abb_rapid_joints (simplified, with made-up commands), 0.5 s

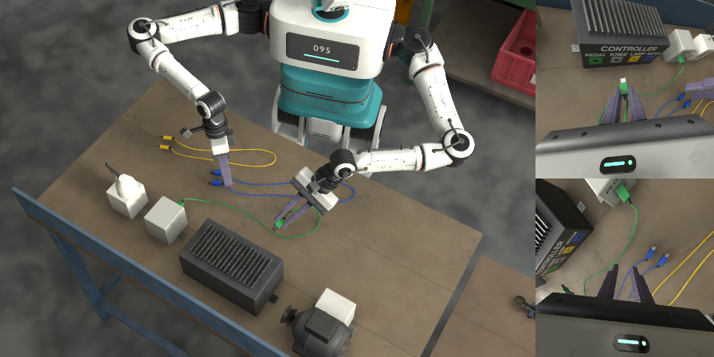R joints 93 59 -101 122 -99 68 -53, 430 -199 97, 19 17 -97, -86 -44 -25, 30. L joints 69 35 -80 104 63 -53 54, 522 -2 92, 35 -53 -77, -36 -84 41, 17. Torso joints 380. Base. Camera 1412 267 1607, -55 -19 -82, -30 95 -2
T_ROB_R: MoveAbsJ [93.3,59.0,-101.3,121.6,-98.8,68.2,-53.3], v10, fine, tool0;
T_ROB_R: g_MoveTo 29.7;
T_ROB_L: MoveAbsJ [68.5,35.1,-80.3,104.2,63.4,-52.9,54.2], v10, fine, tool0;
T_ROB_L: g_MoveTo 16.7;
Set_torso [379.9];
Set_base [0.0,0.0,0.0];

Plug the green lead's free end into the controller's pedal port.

T_ROB_R: MoveAbsJ [92.1,59.0,-103.7,116.0,-95.0,77.4,-44.9], v150, fine, tool0;
T_ROB_L: MoveAbsJ [73.4,28.5,-87.1,101.5,47.1,-66.1,63.8], v150, fine, tool0;
T_ROB_L: g_MoveTo 0.0;
Set_torso [378.1];
Set_base [0.1,0.0,0.0];
